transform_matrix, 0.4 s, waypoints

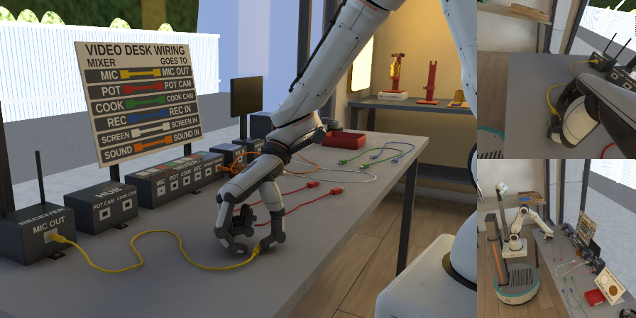R 439 143 2, -31 16 -94, 46 89 0, 9, tips 24 44 155, 25 88 156, 9 61 105, -14 58 92, -30 56 83. Base. Camera -25 703 372, 65 -72 -25, -74 -67 0
matrix: -0.831 0.462 -0.310 0.439 0.434 0.887 0.159 0.143 0.348 -0.002 -0.938 0.002; gripper: 0.009; thumb: 0.024 0.044 0.155; index: 0.025 0.088 0.156; middle: 0.009 0.061 0.105; ring: -0.014 0.058 0.092; little: -0.030 0.056 0.083
base: 0.000 0.000 0.000

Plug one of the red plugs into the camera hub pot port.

matrix: -0.829 0.466 -0.309 0.439 0.438 0.885 0.160 0.143 0.348 -0.003 -0.937 0.017; gripper: 0.012; thumb: 0.024 0.042 0.155; index: 0.025 0.091 0.156; middle: 0.009 0.062 0.106; ring: -0.014 0.057 0.093; little: -0.030 0.056 0.084
